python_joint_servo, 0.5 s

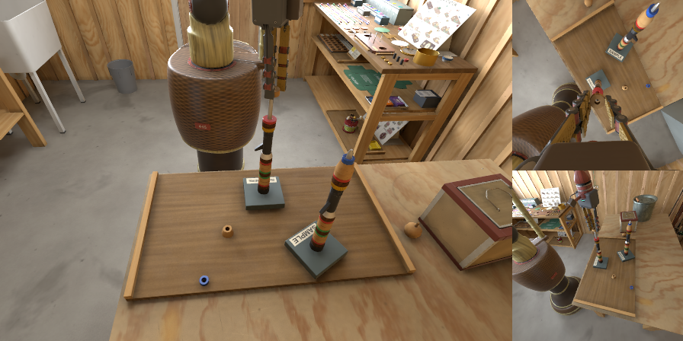R joints -30 7 13 100 4 58 -52, 488 281 362, 0 7 -100, 98 -18 -1, 30. Torso joints 265. Camera 1018 332 622, -72 -10 -69, -18 98 4
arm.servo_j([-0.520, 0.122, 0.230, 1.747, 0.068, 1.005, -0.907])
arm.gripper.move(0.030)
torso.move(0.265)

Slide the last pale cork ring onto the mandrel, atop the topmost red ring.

arm.servo_j([-0.520, 0.139, 0.263, 1.767, 0.071, 0.933, -0.913])
arm.gripper.move(0.026)
